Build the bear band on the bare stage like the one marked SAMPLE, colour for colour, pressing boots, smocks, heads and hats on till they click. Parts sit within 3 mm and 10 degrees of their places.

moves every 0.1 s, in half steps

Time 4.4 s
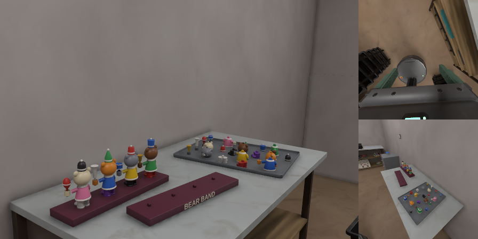C513 R630553414500600500452500588110e713453420

R502498499
B502498497
B507494490
B513487480
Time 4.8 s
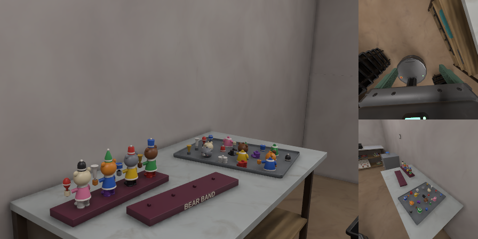C513 R628552417500600500454500589110e712453421

B519481470
R497502504 B525475460
B531469452
B535464445
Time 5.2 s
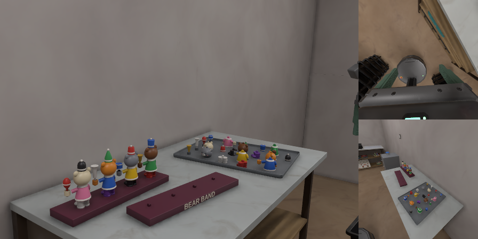C513 R610552439500600500466500594110e696453431

B539460438
B542456432
B544453429
B545452426
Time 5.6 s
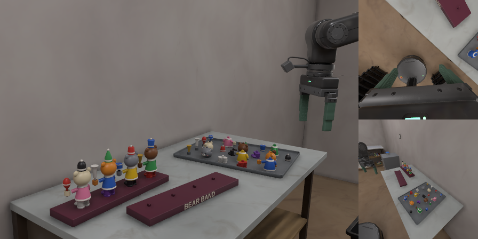C513 R589553480500600500487500599110e671453452

B546451424
B546450424
B545451426
B544453429
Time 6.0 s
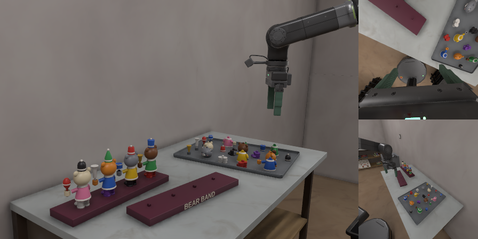C513 R576553528500600500510500599110e650453482

B542457433
B538460438
B534464444
B530469452
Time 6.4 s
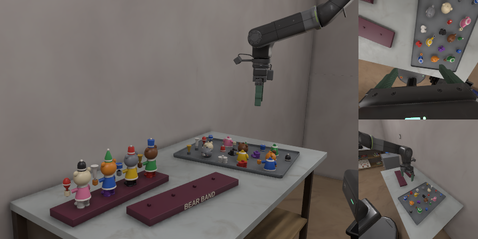C513 R574553568500600500529500596110e637453510

B525475460
B520481469
B514487479
B507493489
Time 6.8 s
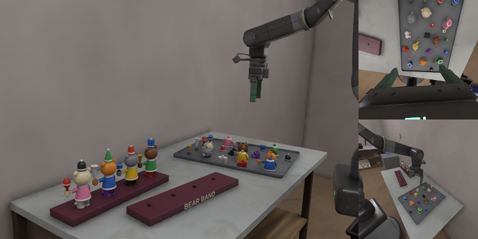C513 R575553586500600500537500593110e633453525

hold
hold
hold
hold
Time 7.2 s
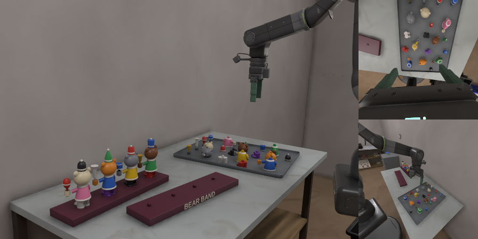C513 R575553586500600500537500593110e633453526

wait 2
E502500
E517503
E545508
E579514
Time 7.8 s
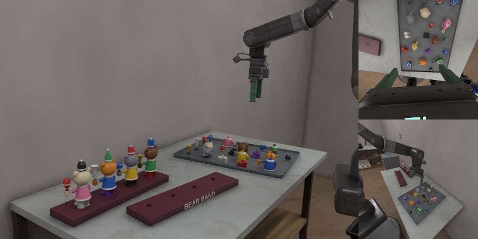C513 R575553586500600500537500593110e633453526

E608519
E626522
E628523
E616521
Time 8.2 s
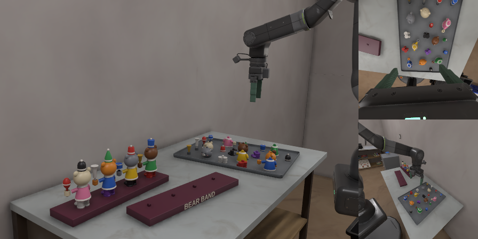C513 R575553586500600500537500593110e633453526

E589516
E554509
hold
hold
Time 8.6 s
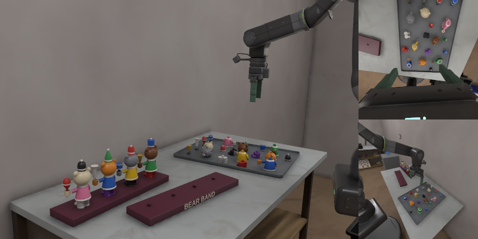C513 R575553586500600500537500593110e633453526

hold
hold
hold
hold
R497516493500506500460
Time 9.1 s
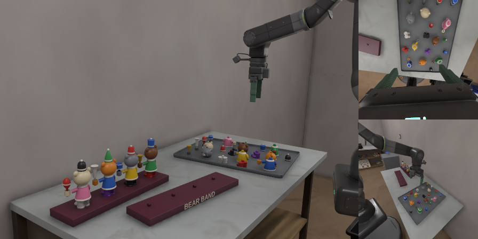C513 R575553586500600500537500593110e633453526

R493536486500514500460
R487558477500524500460
R482572471500530500500
R481582469500532500460
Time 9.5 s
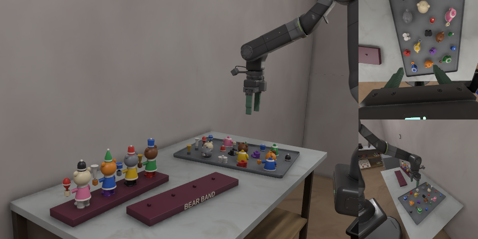C513 R572567581501600500554500584070e627455528

R480584467501534502460
R480582467501534502460
R480582467500534500460
R481584469500534500469
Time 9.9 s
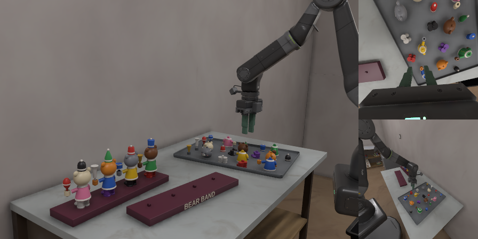C513 R567586574501600500575500566022e616460531

R481582469501534502500
R484576470501532502500
R488566475500528500500
R490548485498520501500
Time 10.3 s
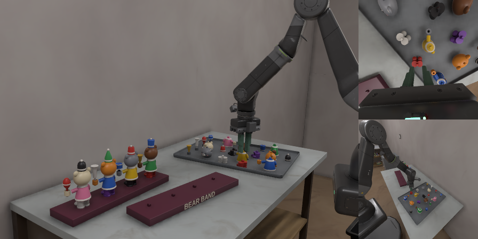C513 R563603568501600500588499548021e603467533

R496532491499512503500
R500514496501506502500
hold
R502498499
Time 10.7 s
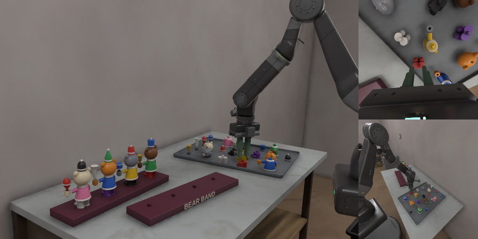C513 R563606568500600500590500544021e600469534

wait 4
R504498498
hold
hold
hold
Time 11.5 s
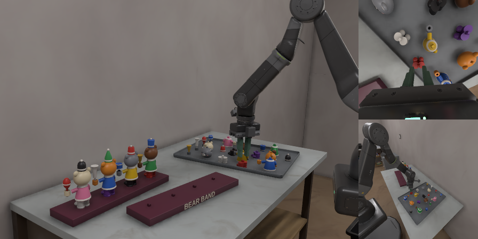C513 R563605568500600500590500544021e600469534

R503506501500502500500
R503516501500504500500
R501522502500504500500
R500522500
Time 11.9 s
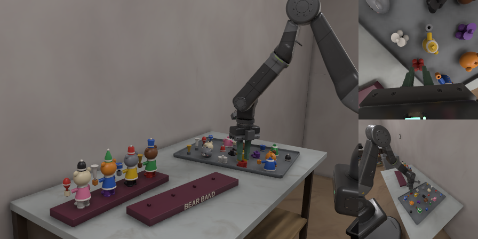C513 R563609568500600500591500542021e598471535

R502514499
R504508498
hold
hold
R500498500500500500480
